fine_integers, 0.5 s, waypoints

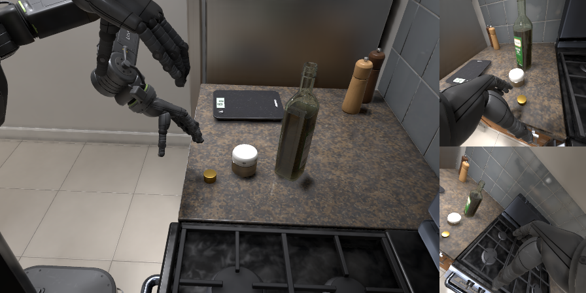R 506 -142 384, 0 0 -100, 100 0 0, 81, tips 13 -10 103, 18 89 104, 3 90 105, -11 90 102, -24 88 86. L 516 59 109, 27 -43 -86, -77 -64 8, 81, tips 13 10 103, 18 -89 104, 3 -90 105, -11 -90 102, -24 -88 86. Camera 612 -521 570, -1 78 -62, 100 4 2
50594,-14241,38420,-22214,-22199,30,8060,1252,-1035,10329,1775,8898,10428,330,8962,10528,-1055,8989,10218,-2367,8784,8576,51631,5860,10867,25315,-11523,6249,8060,1261,1040,10328,1774,-8904,10425,338,-8953,10525,-1055,-9009,10211,-2367,-8786,8575

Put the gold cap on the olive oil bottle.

50594,-14237,38426,-22217,-22205,17,8060,1252,-1034,10329,1776,8898,10428,329,8961,10529,-1056,8989,10218,-2367,8783,8577,53339,8957,11092,27110,-12758,7792,8060,1260,1034,10330,1775,-8902,10426,338,-8952,10525,-1056,-9013,10209,-2367,-8786,8575
